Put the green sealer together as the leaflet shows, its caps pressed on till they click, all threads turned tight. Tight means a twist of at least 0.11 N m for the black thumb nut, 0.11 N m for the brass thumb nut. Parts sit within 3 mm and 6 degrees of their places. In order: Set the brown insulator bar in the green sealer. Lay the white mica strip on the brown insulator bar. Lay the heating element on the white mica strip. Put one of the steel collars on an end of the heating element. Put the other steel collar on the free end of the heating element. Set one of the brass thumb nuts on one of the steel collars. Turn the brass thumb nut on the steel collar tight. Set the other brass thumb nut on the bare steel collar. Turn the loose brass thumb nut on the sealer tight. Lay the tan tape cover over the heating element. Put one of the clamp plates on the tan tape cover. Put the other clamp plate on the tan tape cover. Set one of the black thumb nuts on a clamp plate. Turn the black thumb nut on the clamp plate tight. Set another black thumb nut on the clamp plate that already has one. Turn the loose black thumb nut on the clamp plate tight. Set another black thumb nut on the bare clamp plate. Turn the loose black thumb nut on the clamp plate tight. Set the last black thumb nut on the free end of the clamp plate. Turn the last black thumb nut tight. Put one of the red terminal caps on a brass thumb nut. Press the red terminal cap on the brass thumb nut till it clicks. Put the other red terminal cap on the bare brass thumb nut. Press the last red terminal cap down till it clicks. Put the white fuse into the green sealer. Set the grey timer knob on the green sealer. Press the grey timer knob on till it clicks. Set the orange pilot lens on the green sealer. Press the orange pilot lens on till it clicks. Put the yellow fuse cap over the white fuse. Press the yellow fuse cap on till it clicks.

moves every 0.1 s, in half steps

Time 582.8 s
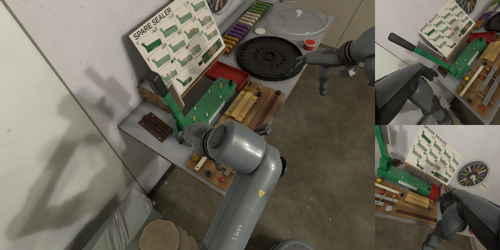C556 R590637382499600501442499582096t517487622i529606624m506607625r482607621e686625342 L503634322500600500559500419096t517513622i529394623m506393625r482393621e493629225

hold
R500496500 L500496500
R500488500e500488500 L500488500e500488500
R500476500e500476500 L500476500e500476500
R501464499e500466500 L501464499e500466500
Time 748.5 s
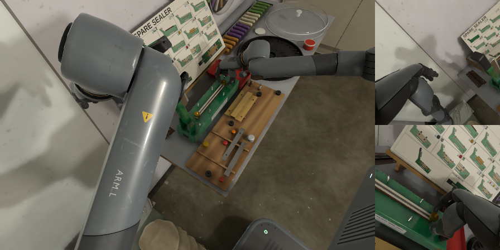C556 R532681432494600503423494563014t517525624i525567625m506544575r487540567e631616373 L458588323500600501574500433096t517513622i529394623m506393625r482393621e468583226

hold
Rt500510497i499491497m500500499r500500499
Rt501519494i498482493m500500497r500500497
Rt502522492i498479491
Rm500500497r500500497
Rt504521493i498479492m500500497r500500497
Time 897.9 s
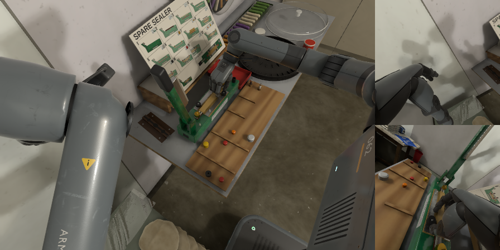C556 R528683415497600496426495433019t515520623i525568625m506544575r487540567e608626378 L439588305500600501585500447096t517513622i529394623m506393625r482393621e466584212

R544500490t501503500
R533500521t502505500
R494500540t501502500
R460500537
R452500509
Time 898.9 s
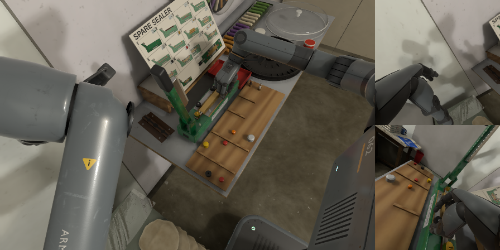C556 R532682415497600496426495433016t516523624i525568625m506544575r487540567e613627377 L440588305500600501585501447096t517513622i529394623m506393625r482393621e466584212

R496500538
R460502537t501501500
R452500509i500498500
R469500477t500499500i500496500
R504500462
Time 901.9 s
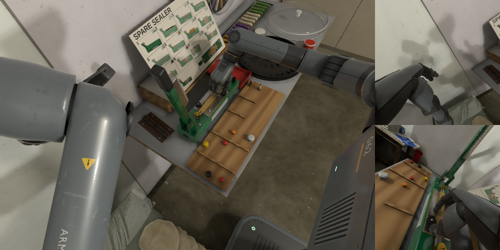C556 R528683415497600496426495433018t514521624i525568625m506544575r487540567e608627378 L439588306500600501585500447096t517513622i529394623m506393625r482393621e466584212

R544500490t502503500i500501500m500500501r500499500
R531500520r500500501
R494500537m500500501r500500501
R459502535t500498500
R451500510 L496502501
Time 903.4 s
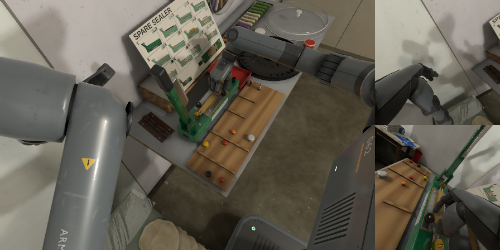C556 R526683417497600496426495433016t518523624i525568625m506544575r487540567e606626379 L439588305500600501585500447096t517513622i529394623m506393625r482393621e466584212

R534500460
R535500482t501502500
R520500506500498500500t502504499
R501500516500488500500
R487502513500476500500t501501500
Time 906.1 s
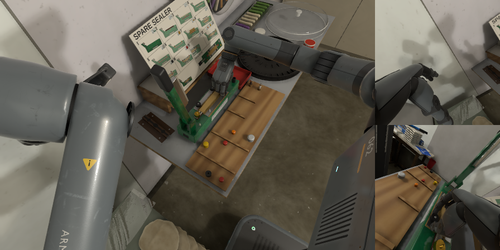C556 R529683417499600495443495418011t515526624i525562624m506544569r487540561e602624380 L440588305500600501585501447096t517513622i529394623m506393625r482393621e466584212

R496498501499502501500t504522493i499484494m500500497
R496498501499514501500t504520494i499486495m500500497r500501497
R496498501499526501500t504519494i499487495m500500497
R497498500500532503500t504518495i499488495m500500497
R499498501500532503500t505519495i499487495m500501498r500501499
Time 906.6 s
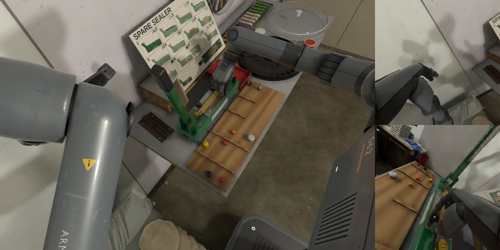C556 R529683417498600496431495428011t513525623i525562624m506544565r487541557e607626379 L440588305500600501585500447096t517513622i529394623m506393625r482393621e466584212

R500498500499520501500t506525493i499482493r500502499
R500498500500508500500t506529490i498478490 L500500500
Rt507530489i498477489
Ri498477490
Rt507529490i498478490
R499498499t507528490
Rt507526491i498480491
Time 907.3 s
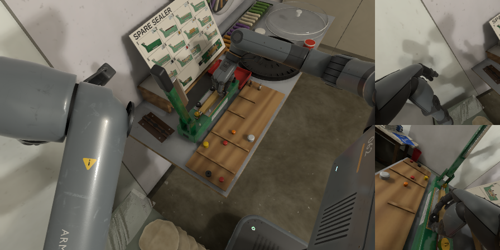C556 R529683417497600496424495435010t512526623i525561623m506545564r486543556e610626378 L440588306500600501585500447096t517513622i529394623m506393625r482393621e466584212

Rt507525492i499481492
Rt505518495i499486495
Rt502506499i500495499
Rt500499500i500501500
Rt500499500i500501500
R500498500500498500500t500498500i500502500
R500500500500486500500t500498500i500502500
R500500500499472499500t500498500i500502500
R500500500499468499500t502498500i500502500m500499504r500499503
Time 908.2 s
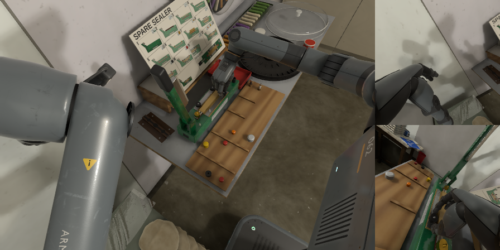C556 R529683417497600495432495427015t512523623i525564624m506545564r486543556e606625379 L440588305500600501585501447096t517513622i529394623m506393625r482393621e466584212

R500500500500468500500t505505500i500501501m500499511r500497511
R501500499500480500500t505507500i500499501m500499511
hold
R501500499t501502500i500501500r500500502
R500502500500500500500t501508498i500493498m500500499r500500499
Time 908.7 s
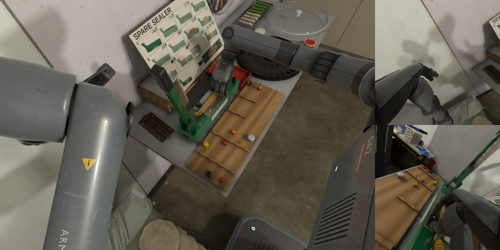C556 R529683417498600495443495418010t517528623i525565625m506544575r487540567e601624380 L440588305500600501585500447096t517513622i529394623m506393625r482393621e466584212

Rt501508498i499492498m500500497r500500497
R500500500500502500500t501509498i499491498
R500500500500516500500t501509498i499491498m500500497r500500497
R500500500500532500500t501511498i499490497m500500497r500500497
R501500499500538500500t502512497i499489496m500500497r500500497
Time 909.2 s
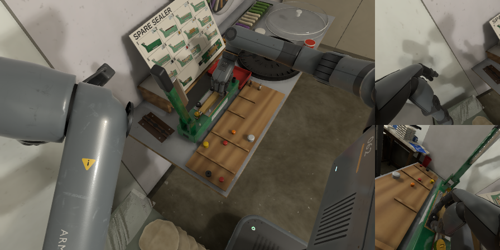C556 R529683417498600495434495425007t515530623i525562624m506544571r487540563e605625379 L439588305500600501585500447096t517513622i529394623m506393625r482393621e466584212

R503500500500538500500t503514496i499488496m500500497e545506489
R500500500500536500500t505515496i499487496m500500497r500501497
R500502500500538500500m500500497 L499500499
R500500497500538503500t506511497i499491497m500500497r500501497
R500500497500534503500t506510498m500500497
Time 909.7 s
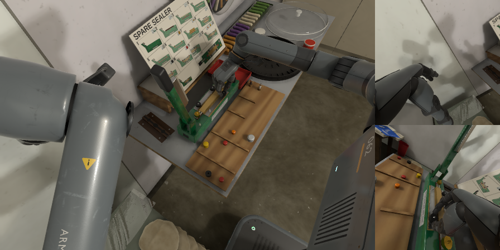C556 R529683417496600496412495453005t513530623i525561624m506544566r487541559e616627376 L439588305500600501585500447096t517513622i529394623m506393625r482393621e466584212

R500500497500522500500t507509498i499493498r500501498
Ri499494498m500501498
R499502499t507508499i499495499r500501499
Rt507507499i499496499
Rt506506499i499497499m500500501
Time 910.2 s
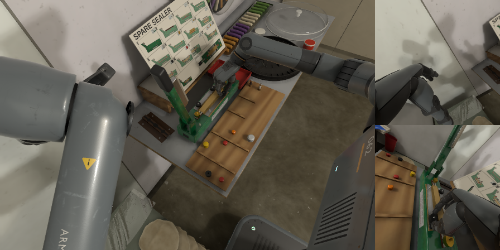C556 R529683418496600497408495462007t515530623i525561625m506545564r486543557e619628374 L440588305500600501585500447096t517513622i529394623m506393625r482393621e466584212

Rt505505499i500498499m500499502r500500502
Rt504504499i500499499m500499503r500499503
Rt504503500i500499500m500499504r500499504
Rt503503500i500499500m500500502r500499502
Rt501501500i500499500m500500499r500500499
R503502497t500500499i500501500r500501497
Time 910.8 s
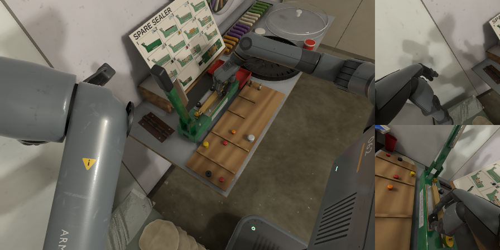C556 R529683418496600497408495462008t515529624i525562625m506544567r487542559e619628374 L440588305500600501585500447096t517513622i529394623m506393625r482393621e466584212

Rt500499500m500500498
R500502497500498500500t500498500i500502500
R500502497500484500500t500497500i500503500
R500502500500470500500t500496500i500503500
R499502501500464500500t501496500
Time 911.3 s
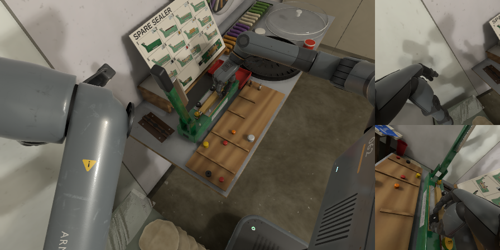C556 R529683417496600497415495448012t515526623i525566625m506544565r486542557e616627376 L440588305500600501585501447096t517513622i529394623m506393625r482393621e466584212

R499500501500462500500t501496500
R499500501500462500500
R499500501500462500500t500497500
R499500499499462499500t500499500i500501500m500500503r500499503
R499498499500466500500t502503500i500498500m500500510r500498509
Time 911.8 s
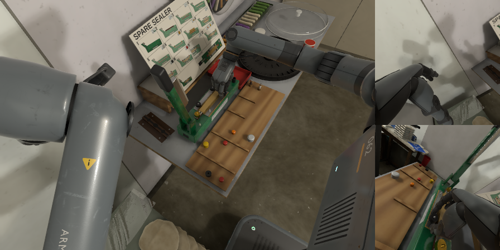C556 R529683417498600495438495421016t515523623i525566625m506544567r487542559e605624380 L440588305500600501585501447096t517513622i529394623m506393625r482393621e466584212

R500498500500478500500t502505500i500496500
hold
Rt501505500i500497499m500500501
Rt501505499i500495498m500500498r500500499
Rt500507499i499492498m500500497r500500498
R500500500500502500500t500508498i499491497m500500497r500500497
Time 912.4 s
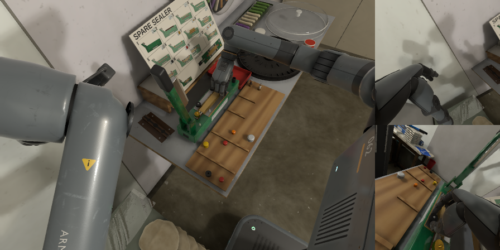C556 R529683417498600495443495418008t517528623i525563624m506544573r487540565e601624381 L439588305500600501585501447096t517513622i529394623m506393625r482393621e466584212

R500500500500516500500t500508498i499490497m500500497
R501500501500530500500t501510498i499489497r500500498
R501500501500538500500t502511498i499489497m500500498r500501498
R501500501500538500500t503512497i499488496m500500497r500500497
R501500499499538501500t504512497i499487496m500500497r500500497
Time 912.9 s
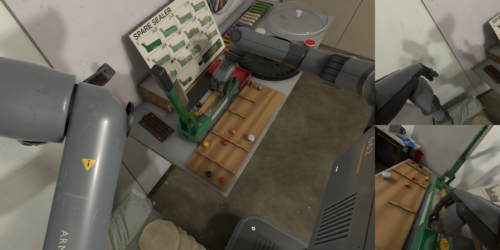C556 R529683417497600496424495435007t514530623i525562625m506544569r487541562e609626378 L440588305500600501585500447096t517513622i529394623m506393625r482393621e466584212

R501502499499538501500t504510498i499489497m500500497r500500497
R500500500500538500500t505508498i499491497m500500497r500501497
R499500499500534500500m500500497
R499502499501520501500t506508498i499492497r500501498
Rt506508498i499494498m500501498
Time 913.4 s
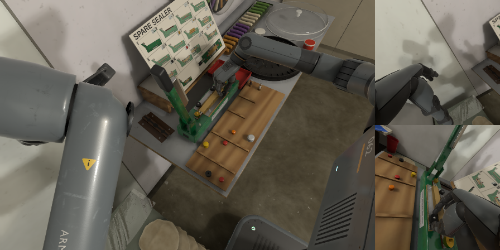C556 R529683417496600497408495461006t514529623i525560624m506544565r487542558e618628374 L440588305500600501585500447096t517513622i529394623m506393625r482393621e466584212

R500502500500502500500r500501499
Rt507509498
Ri499493498
Ri499492497
R500500497t506510498
Rt506509498
Rt505507499i499494499
Rt502502500i500498500
R501500499t500499500i500501500
Rt500499500i500502500
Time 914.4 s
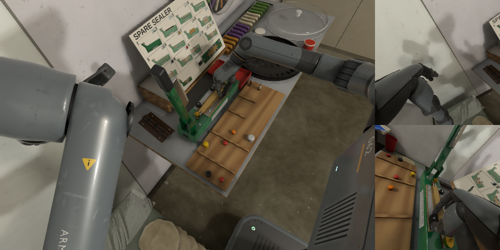C556 R529683417496600497408495462008t514528623i525561625m506545563r486543557e619628374 L440588305500600501585500447096t517513622i529394623m506393625r482393621e466584212

R501500499t500498500i500502500
R500490494500498500500i500502500
R497480486500496500500
R490476465500488500500t501497500i500503500e510490504
R484480442501480499500
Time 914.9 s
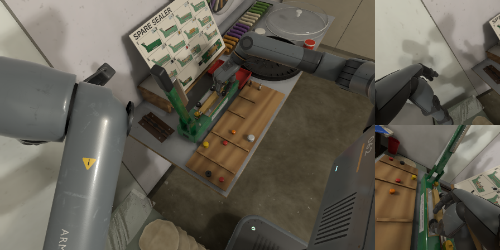C556 R528680413496600497410495457012t514525623i525564625m506545563r486543557e620627375 L440588305500600501585500447096t517513622i529394623m506393625r482393621e466584212

R479486422503476497500t501499500i500504500m500499505r500498504
R477492410503472500500t501500500m500500506r500499505
R476500402501472499500t501500500i500503500m500500506r500499505
R474506404501474499500t501500500m500500506r500499506
R474508404501478499500t501500500m500500505r500499505
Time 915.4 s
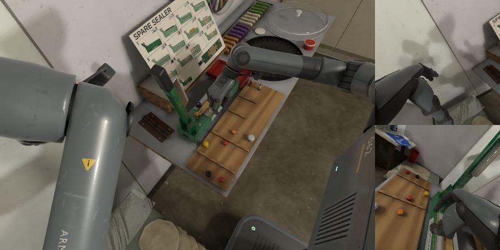C556 R521678389498600499423498436016t516524623i525568625m506544570r487541563e620629373 L440588305500600501585500447096t517513622i529394623m506393625r482393621e466584212

R476510405501480499500m500499504
R476512405500482500500r500500502
R474514404500482500500m500500501
R474516404500484500500
R474518407500488500500
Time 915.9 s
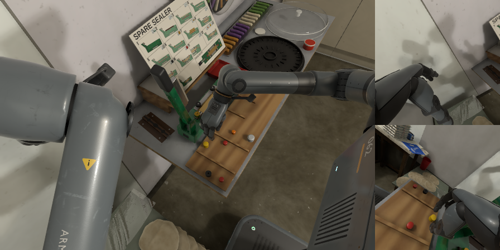C556 R514682363499600500435499424016t516524623i525569625m506544574r487540567e615634371 L440588305500600501585500447096t517513622i529394623m506393625r482393621e466584212

R474520407500492500500
R476522408500492500500
R477524412500494500500
R479526419501496501500
R483526435
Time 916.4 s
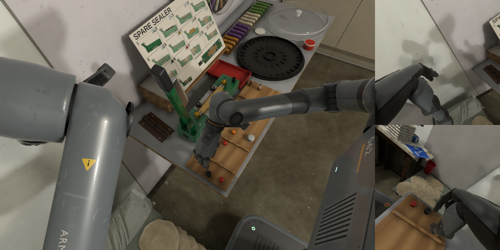C556 R507689338500600500440500420016t516524623i525569625m506544575r487540567e607640365 L439588305500600501585500447096t517513622i529394623m506393625r482393621e466584212

R489524455
R493516476
R499510493
R501504499
hold
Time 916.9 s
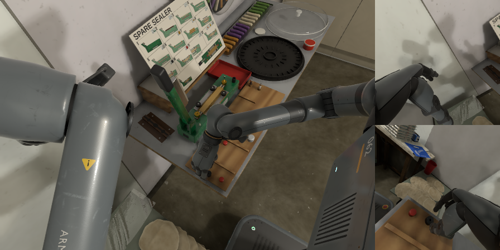C556 R506693332500600500440500420016t516524623i525569625m506544575r487540567e606643362 L439588305500600501585500447096t517513622i529394623m506393625r482393621e466584212

R500500500
hold
R500500500
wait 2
R501508501
R503516503
R503520503
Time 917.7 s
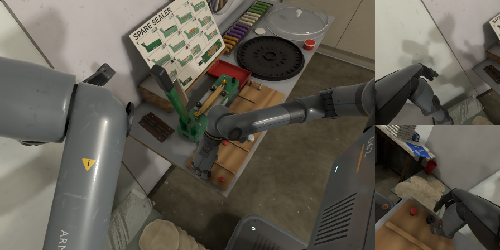C556 R506695332500600500440500420016t516524623i525569625m506544575r487540567e606643362 L439588305500600501585500447096t517513622i529394623m506393625r482393621e466584212

R500518500
R500514500
R500510500t501502500i500498500
Rt501504500i500496500
hold
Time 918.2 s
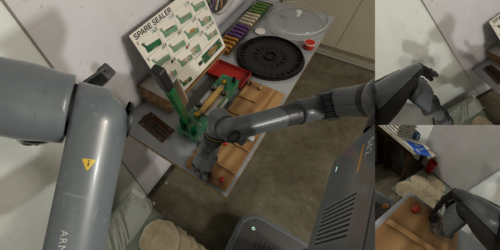C556 R506698332499600500440500420015t517524623i525567625m506544575r487540567e606644361 L440588305500600501585501447096t517513622i529394623m506393625r482393621e466584212

Rt500504500i499496500
R500502500t500505500i499496500
hold
Rt500506500i499496500
Rt500506500i499496500
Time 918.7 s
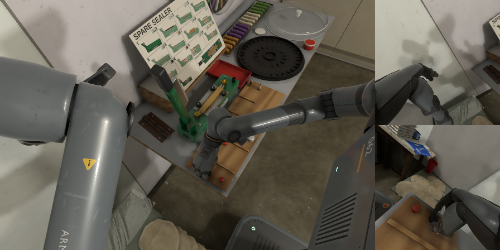C556 R506698333500600501440500420010t516526624i525562625m506544575r487540567e606643362 L440588305500600501585501447096t517513622i529394623m506393625r482393621e466584212

Rt500507499i499495500
R499502499t501506498i500497499
R499494499t501511497i499493497m500500498r500500498
R501484501t502515496i499489495m500500497r500500497
R510474516i499487495
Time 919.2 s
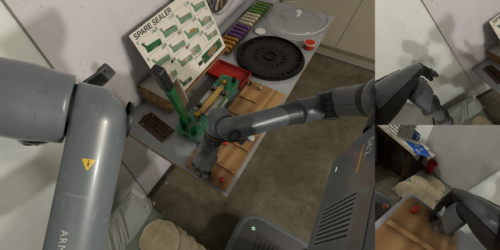C556 R506696333500600500440500420007t516529623i525560625m506544573r487540565e606643362 L439588305500600501585500447096t517513622i529394623m506393625r482393621e466584212

R523470534500502500500m500500497r500500497
R528470559500506500500m500500497r500500497e533480515
R527470583500508500500m500500497e533476518
R523472596499508499500t504513497m500500497r500500497
R516472600499508499500
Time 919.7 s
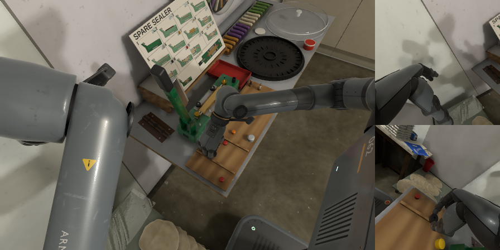C556 R513688350499600500436500423007t515529623i525560625m506544569r487540561e614637367 L440588305500600501585501447096t517513622i529394623m506393625r482393621e466584212

R511474599500508500500m500500497r500500497
R510474600500508500500 L500500500
R507474600501508499500m500500497r500501498
R504476600501510499500
R500478596500510500500
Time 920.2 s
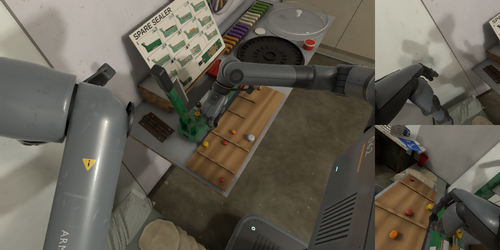C556 R515681378500600500430500429007t516529624i525560625m506544565r487541558e615630374 L440588305500600501585501447096t517513622i529394623m506393625r482393621e466584212

R496482589500508500500m500501499r500501499
R490488572501506499500
R483494551501504499500
R486498525
R492500509
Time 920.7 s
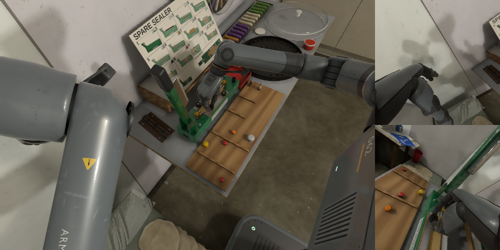C556 R513678395500600500427500432007t516529624i525560625m506545564r487542557e608627377 L439588306500600501585500447096t517513622i529394623m506393625r482393621e466584212

hold
R500500500501502501500
hold
hold
hold
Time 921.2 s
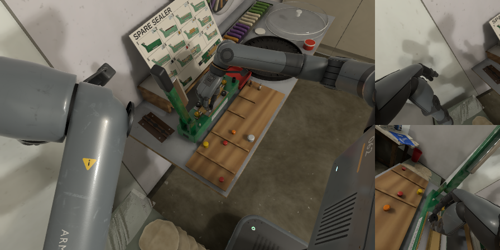C556 R512678395500600501426500433007t516529624i525560625m506545564r487542557e608627377 L440588305500600501585501447096t517513622i529394623m506393625r482393621e466584212

R497504497
R497506494
R499510496
R501514499
R500514500
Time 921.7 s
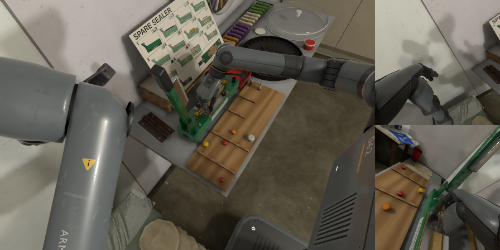C556 R512681395500600501426500433007t516529624i525560625m506545564r487542557e608628377 L440588305500600501585500447096t517513622i529394623m506393625r482393621e466584212

R500512500
R500508500
R500506500t503510498i499490497
Rt501503499i500497499
Rt500499500i500501500
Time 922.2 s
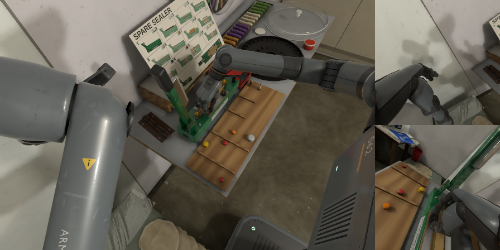C556 R512682395500600501426500433009t515527624i525561625m506545564r487542557e607629376 L440588305500600501585500447096t517513622i529394623m506393625r482393621e466584212

Rt500499500i500502500
Rt500499500i500502500
Rt500498500i500502500
Rt501496500i501505500m500500502r500499502
Ri500505500m500499505r500499505
Rt501499500i500505500m500498507r500498506
R500500503m500499508r500499506
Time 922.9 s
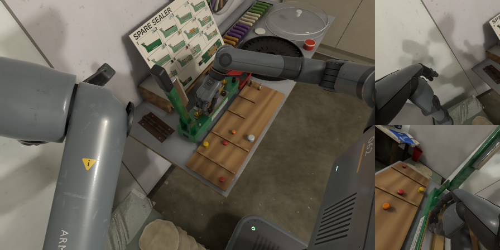C556 R512682395500600501426500433016t516523624i525567625m506544568r487541561e607629376 L440588305500600501585500447096t517513622i529394623m506393625r482393621e466584212

R499502518499500501500r500499505
R493502530497500503500m500500504r500500504
R483500509494500503500m500500502
R480500477494500503500
R504500462497500503500
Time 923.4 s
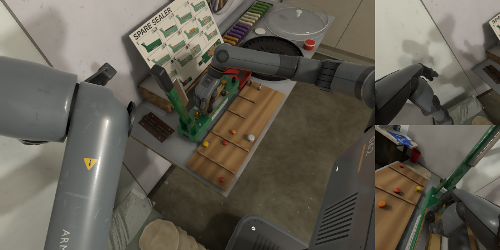C556 R509682396498600497426496433016t518523624i525568625m506543574r487540566e604629376 L440588305500600501585501447096t517513622i529394623m506393625r482393621e466584212

R534502463497500503500
R542502491t502503499
R533500521t503505499
R496500538
R460500534t501500500
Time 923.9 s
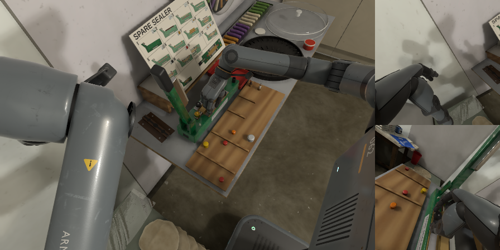C556 R515683396496600496426494433015t517525623i526570625m506543575r487540567e609629376 L440588305500600501585501447096t517513622i529394623m506393625r482393621e466584212

R452500509
R469502477i500496500
R506500463
R537500466t499507499i500496499m500500499r500500499
R544500490t501503500i500501500m500500501r500500501
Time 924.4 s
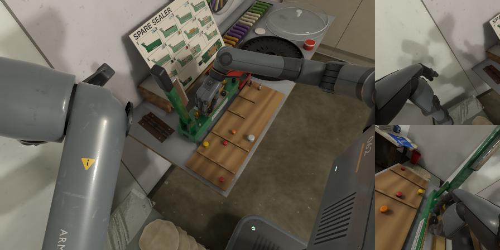C556 R512683393497600496426495433017t515522623i525567625m506544574r487540566e609630375 L439588306500600501585500447096t517513622i529394623m506393625r482393621e466584212

R531500520t502503500r500500501
R494500537m500500501r500500501
R460500534t500498500i500501500
R452500509 L496502501
R469502480i500496499
